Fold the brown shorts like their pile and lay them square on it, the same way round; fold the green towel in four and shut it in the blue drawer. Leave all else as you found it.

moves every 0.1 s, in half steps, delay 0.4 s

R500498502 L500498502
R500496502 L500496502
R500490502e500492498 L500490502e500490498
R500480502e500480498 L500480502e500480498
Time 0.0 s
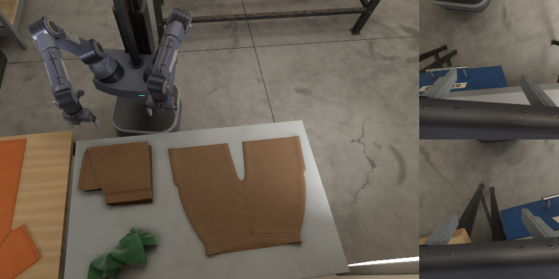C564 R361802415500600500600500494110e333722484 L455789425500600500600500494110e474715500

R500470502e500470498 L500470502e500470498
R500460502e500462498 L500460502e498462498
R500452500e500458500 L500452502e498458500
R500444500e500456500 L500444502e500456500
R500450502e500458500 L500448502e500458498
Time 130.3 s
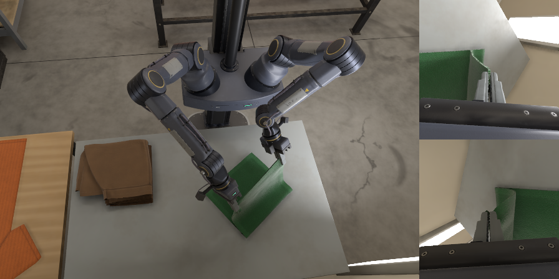C564 R533760308543578454447563557002e458673380 L582761355543578454553437443003e606658401

R473536530 L477534529502500501500
R475538530 L478536527
R477538529 L480536526
R477538529501500502500 L480538526
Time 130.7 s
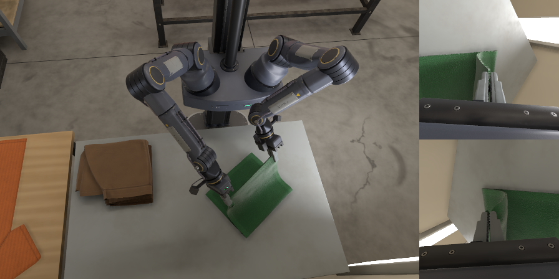C564 R527767315543578455446562557002e457670382 L577768361542578454554438443003e602663396

R478540527 L481538524501500502500
R478542525 L481540524
R479542523 L481540522
R479542521501500502500 L481540522
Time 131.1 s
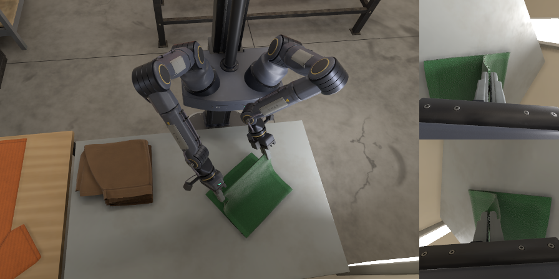C564 R521775321543578455446562557002e464666382 L572776366542579455554438443003e596669390

R479544521 L483540522502500501500
R481544524 L484540520e481544480
R484534518 L487532517
R490524512e518518488 L492522514
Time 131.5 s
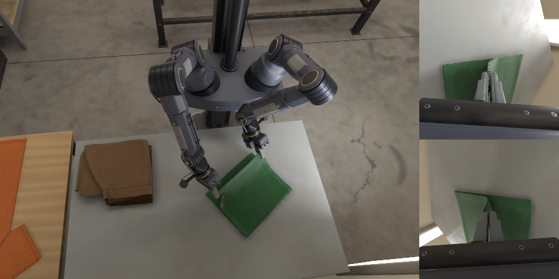C564 R517784326542579456446561558002e474666380 L568785371541580456555439442003e589676385

R496512507e517512492 L496510507
Re505504497
R499498502
hold
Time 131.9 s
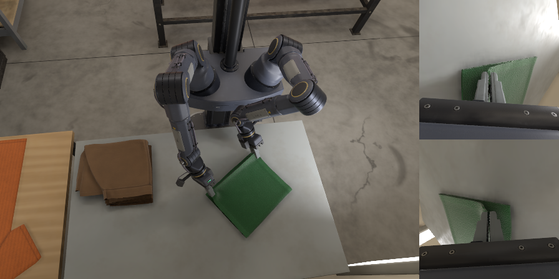C564 R513793330541580456445560558002e478671377 L564793375541580457555440442003e584685381

hold
R499498504
R498498506 L501500502
R495500509
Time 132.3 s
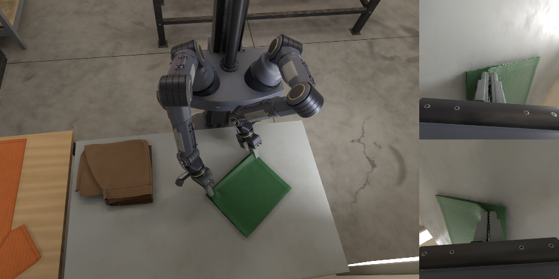C564 R512794330541580456445560558002e480672376 L564795375541580457555440442003e583686381

R490500512
R488500513 L499500502
R488500513
R490500512 L501500502
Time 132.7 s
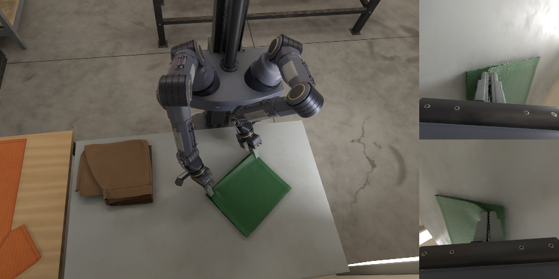C564 R512794331541580456445560558002e480672376 L564795375541580457555440442003e583686381

R493500509 L501500502
R496498505
R497498503 L501500502
hold
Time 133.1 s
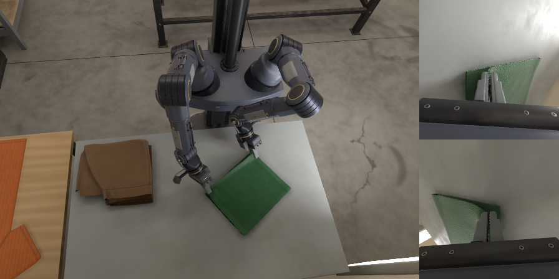C564 R509795333541580456445560558002e479672376 L563795375541580457555440442003e583686380

hold
R499498502500500500510 L501498502500500500510
R499498502500500500507 L501498502500500500506
R499496502500502500515 L501496502500500500514
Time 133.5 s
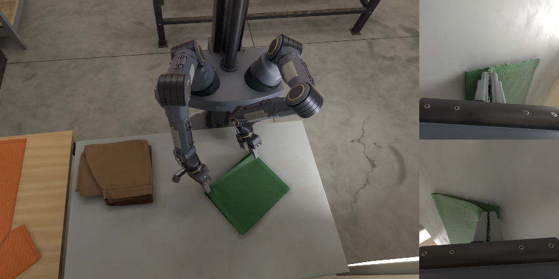C564 R509795334541580456445560558002e479671376 L563795375541580457555440442003e583686380

L501496504
R499496502498500499523 L499496504498500499523
hold
R501496504 L499498502
hold
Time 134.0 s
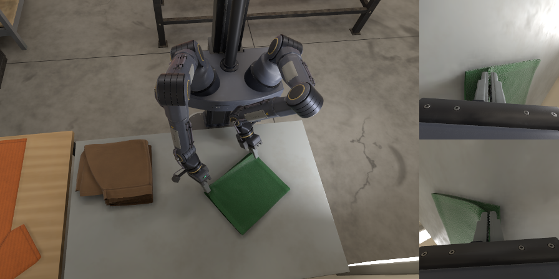C564 R508795334541580456446560559009e478671377 L564795375541580457555440442008e583686380

R501498502
L499498502
hold
hold
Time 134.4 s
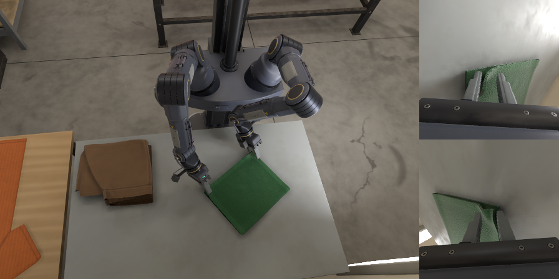C564 R508794335541580456446561558025e478671377 L563794376541580456555440442026e582686381

hold
hold
R502498501
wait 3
R493498510 L493498510501500502500
R484496518502500501500 L486496521503500503500
R478490527501500502500 L477492529503500503500
R476486526503500503500 L474488532505500504500
R482484520507500506500 L480484526509500507500
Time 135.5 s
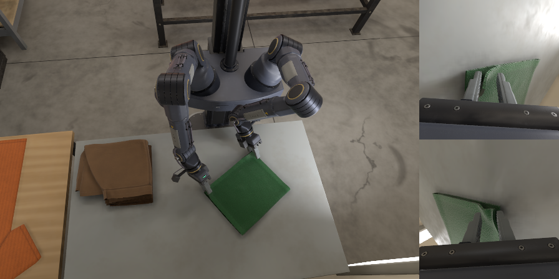C564 R508794334542580456445561558025e478671377 L563794376541580456555440442026e582686381

R488482511510500509500 L492482514510500509500
R494476507511500512500 L498478506511500512500
R495472505513500512500 L501474504511500512500
R498474506512500510500e460482522 L501474504509500511500
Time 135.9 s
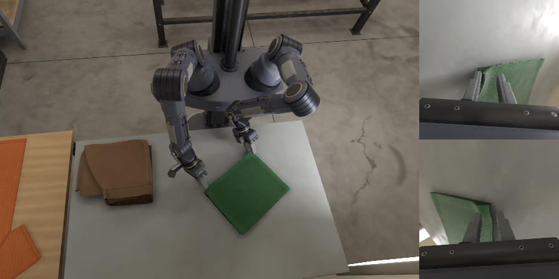C564 R503792339540581458444558559025e476668379 L558792381539583459556444440026e580685381

R494476500508500509500e482484518 L503476505508500509500
R499480498506500508500e532480511 L503478503507500506500
R499478498508500509500e580472510 L506478502507500506500
R500468500512500510500e622466516 L510466503510500509500
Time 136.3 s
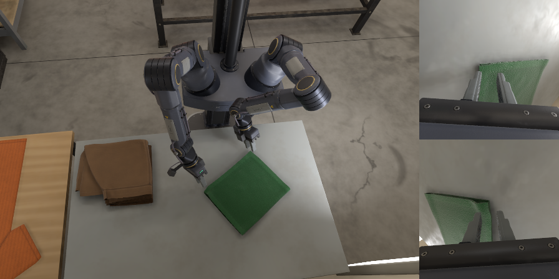C564 R502788340533588465440548564025e471663383 L558788383532588466561453436026e587680383

R497456497513500512500e632470527 L513456504511500512500
R497456495511500512500 L513458504509500511500
R495466496510502509500 L512468503509500507500
R496482499 L506482502505500504500
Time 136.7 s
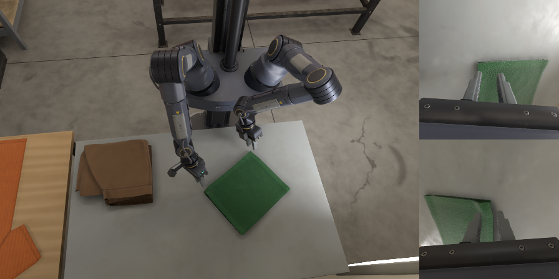C564 R501783339528591470437541566025e475658387 L558783383527592471563460433026e594675386

R498494499501500502500
hold
hold
hold
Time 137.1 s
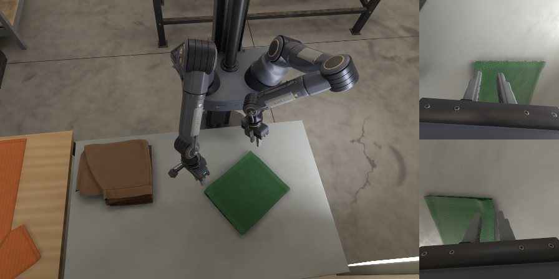C564 R500775338521595477435531569025e497653392 L561775383521595477565469431026e605667393

hold
R491492516498504499500 L505494495500506500500
R479486531497508497500 L512488487502512499500
R465476550495512496500 L517482478504518499500
R455472562493514496500 L521478471506522500500
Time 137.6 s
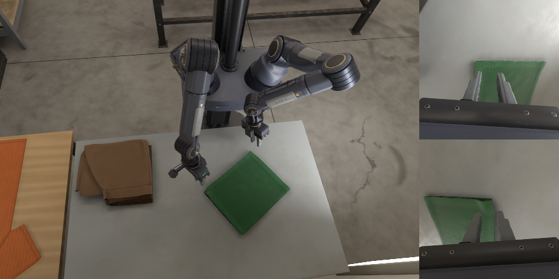C564 R500775338521595478435531569025e498653393 L561775383521595478565469431026e606667394

R451472569491516495500 L524478467506524500500
R449476569493516496500 L522478467506524500500e538498519
R448480566493516496500 L519478468507524498500
R447482564493516496500 L522478467507524498500
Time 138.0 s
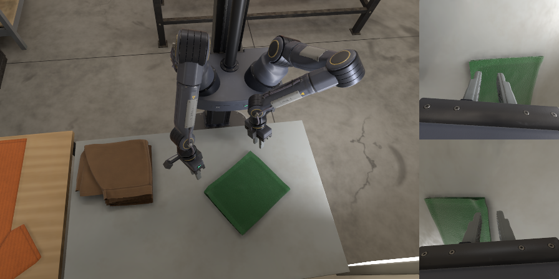C564 R495772345521594473440534572025e492649397 L563772379519596478558471424026e610665396

R444488565493516496500e411492564 L518480468506526500500
R446494566493514496500e441494554 L517482469506526500500
R442498567493514496500 L518482468507526498500
R438500564492512498500 L516482467507524498500
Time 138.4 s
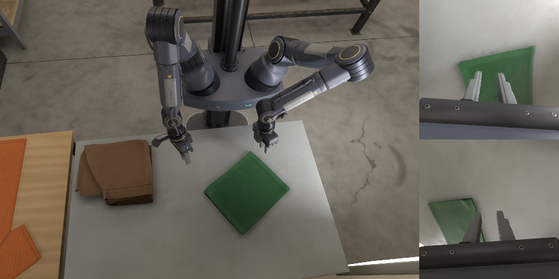C564 R484767360520591465450540577025e473641409 L568768372516597480543475413026e618664401

R434502564492512498500 L511486468506524500500
R432504564492512498500 L508488471506524500500
R431504566493512496500 L506488471506526500500
R429506565495512496500 L504488470506526500504
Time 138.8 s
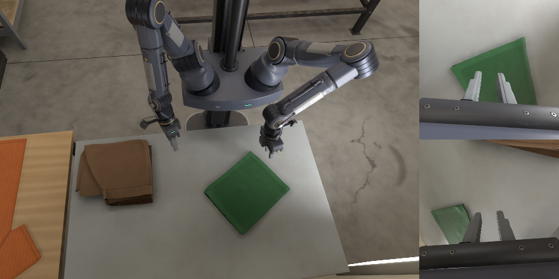C564 R472765373519589458460546579025e459639421 L572764365513598482526479406026e622664404

R430506563495512496500 L502490470506526500500
R431506559494512498500 L501494469504526499509
R436508559494512498500 L498494470504524499500
R436510557492512498500 L498492470504524501513e504524485
